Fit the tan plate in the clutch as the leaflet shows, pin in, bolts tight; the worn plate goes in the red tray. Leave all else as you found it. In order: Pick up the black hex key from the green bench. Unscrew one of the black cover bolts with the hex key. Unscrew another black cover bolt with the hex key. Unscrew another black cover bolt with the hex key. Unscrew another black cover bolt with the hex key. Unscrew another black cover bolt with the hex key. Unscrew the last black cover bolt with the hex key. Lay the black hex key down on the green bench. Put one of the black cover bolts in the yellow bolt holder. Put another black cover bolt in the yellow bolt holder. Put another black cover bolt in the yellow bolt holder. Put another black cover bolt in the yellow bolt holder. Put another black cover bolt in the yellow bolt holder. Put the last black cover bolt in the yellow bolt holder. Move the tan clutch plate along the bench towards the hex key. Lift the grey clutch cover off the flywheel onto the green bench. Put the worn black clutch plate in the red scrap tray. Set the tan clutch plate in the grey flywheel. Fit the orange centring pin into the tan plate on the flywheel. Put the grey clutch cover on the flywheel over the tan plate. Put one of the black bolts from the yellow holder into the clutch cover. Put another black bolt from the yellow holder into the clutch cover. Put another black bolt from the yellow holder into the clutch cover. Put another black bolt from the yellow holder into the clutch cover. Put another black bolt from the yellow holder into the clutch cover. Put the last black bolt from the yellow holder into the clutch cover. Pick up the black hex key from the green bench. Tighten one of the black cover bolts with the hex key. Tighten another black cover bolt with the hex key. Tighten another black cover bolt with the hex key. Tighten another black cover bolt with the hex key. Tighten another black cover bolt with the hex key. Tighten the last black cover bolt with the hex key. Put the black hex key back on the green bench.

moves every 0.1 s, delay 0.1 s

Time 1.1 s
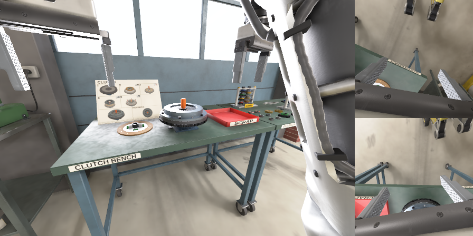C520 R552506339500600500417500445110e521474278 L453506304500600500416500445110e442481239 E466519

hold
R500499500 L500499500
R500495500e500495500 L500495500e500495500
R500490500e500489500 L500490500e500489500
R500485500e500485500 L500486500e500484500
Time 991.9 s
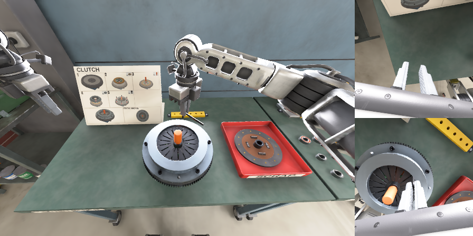C545 R504579330500600500552500586005e570537303 L395569324500600500594500465024e374532257 E500545

R474500486500447500500
R473500486500447501500
R472500486500447501500
R472500486500447500500
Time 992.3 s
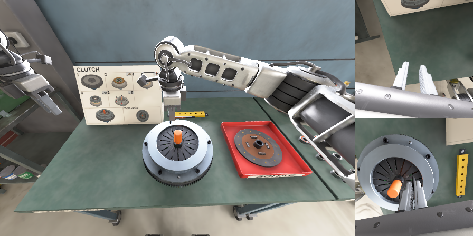C545 R494579325499600500484500599005e563536304 L395569324500600500594500465024e374532257 E500545

R471500486500447500500
R471500486500447500500
R471500485500446500500
R471501485500447500500
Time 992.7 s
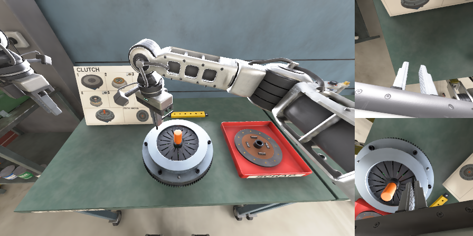C545 R480579318500600499412501547005e549534304 L395569324500600500594500465024e374532257 E500545

R472503486500449501500
R478509489500454501500
R487518493501462500500
R494523497501471500500
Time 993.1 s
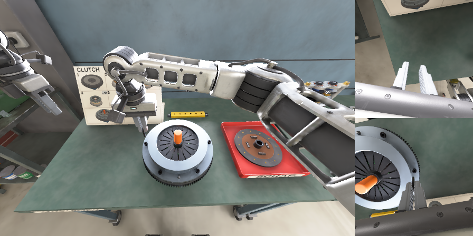C545 R470582314500600500401500487005e542534303 L395569324500600500594500465024e374532257 E500545

R497522499500477500500
R499516500500485500500
hold
R501501500500499500500
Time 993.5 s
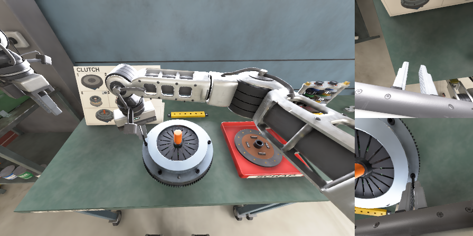C545 R469590313500600500409500459005e540538303 L395569324500600500594500465024e374532257 E500545

hold
hold
R500500500500497500500
R501501500500494500500
R501502500
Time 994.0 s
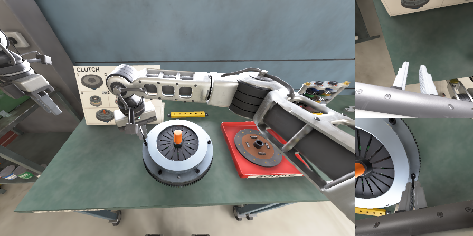C545 R469590313500600500410500455005e540538303 L395569324500600500594500465024e374532257 E500545

R500503500
R500503500
R500504500
hold
hold
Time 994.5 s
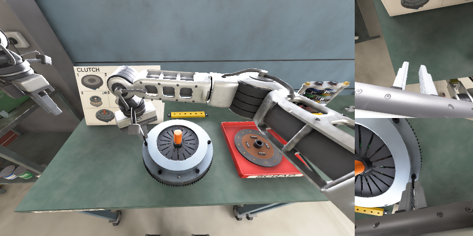C545 R470591313500600500411500454005e541538303 L395569324500600500594500465024e374532257 E500545

R500501500
R500499500500499500500
R499499499500492500500
R499499499500486500500
R499500500500490500500
R500502500
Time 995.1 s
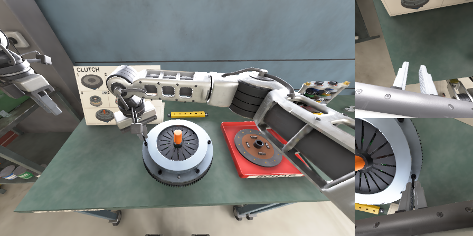C545 R469590313500600500418500442005e540538303 L395569324500600500594500465024e374532257 E500545

R500503500
R500504500
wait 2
R500501500
R500499500499502500500
R501499500500515500500e500503500
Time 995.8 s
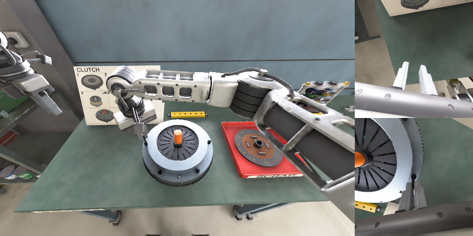C545 R469591313500600500419500442005e540538303 L395569324500600500594500465024e374532257 E500545

R502499500500527500500
R501501501500521500500
R500502501
R500503500
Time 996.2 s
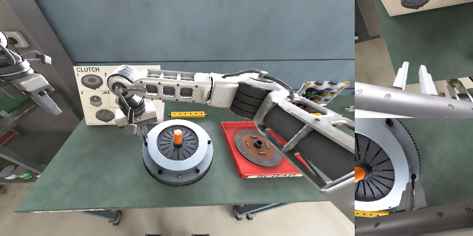C545 R470590313500600500406500466005e541539303 L395569324500600500594500465024e374532257 E500545

R500504500
hold
hold
R500501499
R500499499500498500500
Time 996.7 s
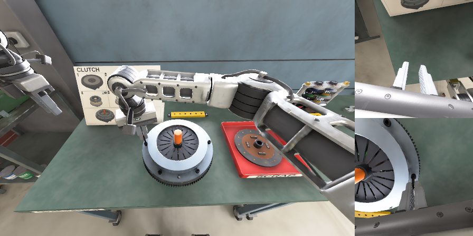C545 R470590313500600500406500466005e541539303 L395569324500600500594500465024e374532257 E500545

R499499499500492500500
R499499500500487500500
R499500500500490500500
R500502500500496500500
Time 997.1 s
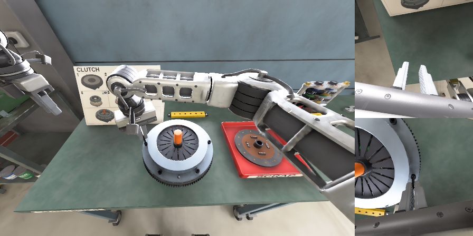C545 R469590313500600500411500454005e540538303 L395569324500600500594500465024e374532257 E500545

R500503500
R500503500
hold
R500501500
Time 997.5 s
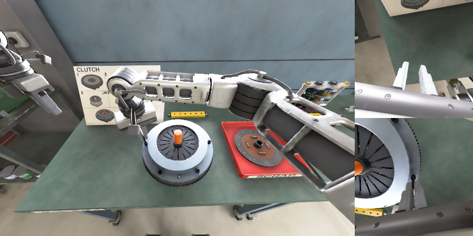C545 R469591313500600500412500453005e540539303 L395569324500600500594500465024e374532257 E500545

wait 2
R502500501500523500500
R503500501500547500500
R503500500500555500500e502506500
R503500500500555500500
